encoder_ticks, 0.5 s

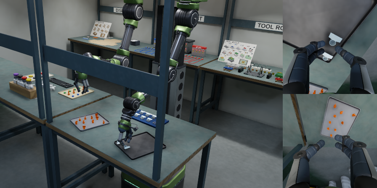R joints -4 16 94 -41 -104 -105, 563 -260 1049, 0 0 -100, -10 100 0, 26, tips 0 -22 145, 12 21 147, -12 21 147. L joints -4 21 55 -7 -42 -167, 629 184 862, -8 -2 -100, 99 9 -9, 26, tips 0 22 145, 12 -20 147, -12 -21 147. Torso joints 800. Base. Camera 1707 1076 1727, -75 -55 -37, -60 80 4
2005,2231,3117,1577,864,858,26,0,-22,145,12,21,147,-12,21,147,1999,2291,2679,1969,1569,153,26,0,22,145,12,-20,147,-12,-21,147,800,0,0,2048

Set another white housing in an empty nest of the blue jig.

2005,2231,3117,1577,864,858,26,0,-22,145,12,21,147,-12,21,147,1999,2284,2684,1965,1594,156,26,0,22,145,12,-20,147,-12,-20,147,800,0,0,2048
